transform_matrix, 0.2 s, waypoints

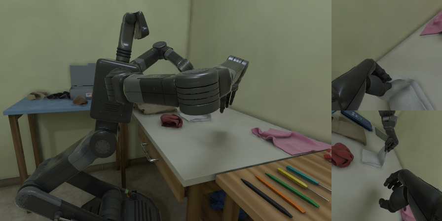R 489 -148 942, 5 13 -99, 32 94 14, 37, tips 15 21 124, 21 73 125, 4 73 125, -13 74 122, -28 75 109. L 525 145 928, 16 3 -99, -97 -18 -17, 0, tips 14 -37 124, 21 -50 125, 3 -49 126, -13 -47 122, -28 -49 109. Base. Camera 105 -900 1139, 17 95 -26, 99 -17 4
right matrix: -0.945 0.324 0.050 0.489 0.328 0.936 0.130 -0.148 -0.004 0.139 -0.990 0.942; gripper: 0.037; thumb: 0.015 0.021 0.124; index: 0.021 0.073 0.125; middle: 0.004 0.073 0.125; ring: -0.013 0.074 0.122; little: -0.028 0.075 0.109
left matrix: 0.186 -0.969 0.164 0.525 -0.983 -0.183 0.029 0.145 0.002 -0.167 -0.986 0.928; gripper: 0.000; thumb: 0.014 -0.037 0.124; index: 0.021 -0.050 0.125; middle: 0.003 -0.049 0.126; ring: -0.013 -0.047 0.122; little: -0.028 -0.049 0.109
base: 0.000 0.000 0.000

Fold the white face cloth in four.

right matrix: -0.945 0.324 0.050 0.488 0.328 0.936 0.130 -0.149 -0.004 0.139 -0.990 0.942; thumb: 0.015 0.020 0.125; index: 0.021 0.073 0.126; little: -0.027 0.075 0.110
left matrix: 0.185 -0.963 0.194 0.504 -0.983 -0.182 0.035 0.138 0.001 -0.197 -0.980 0.918; thumb: 0.019 -0.069 0.109; index: 0.019 -0.030 0.117; middle: 0.005 -0.040 0.120
